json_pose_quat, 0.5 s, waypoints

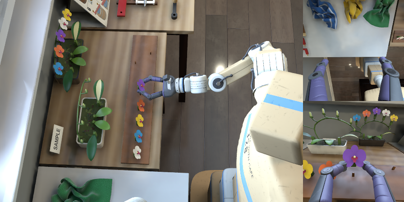R 466 -393 71, 98 -3 -21, -3 -100 -1, 9, tips 0 -12 145, 0 13 146. L 453 279 389, 0 0 -100, 0 -100 0, 126, tips 0 75 146, 0 -74 147. Base. Camera 322 420 1664, 6 -43 -90, -100 -3 -5
{"right": {"position": [0.466, -0.393, 0.071], "rotation": [0.009, 0.778, -0.015, 0.627], "gripper": 0.009, "thumb": [0.000, -0.012, 0.145], "index": [0.000, 0.013, 0.146]}, "left": {"position": [0.453, 0.279, 0.389], "rotation": [0.001, -1.000, 0.000, -0.002], "gripper": 0.126, "thumb": [0.000, 0.075, 0.146], "index": [0.000, -0.074, 0.147]}, "base": [0.000, 0.000, 0.000]}

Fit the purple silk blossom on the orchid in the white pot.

{"right": {"position": [0.532, -0.318, 0.181], "rotation": [0.020, 0.778, -0.022, 0.628], "gripper": 0.000, "thumb": [0.000, -0.002, 0.141], "index": [0.000, -0.004, 0.138]}, "left": {"position": [0.453, 0.279, 0.388], "rotation": [0.000, -1.000, 0.000, -0.002]}}
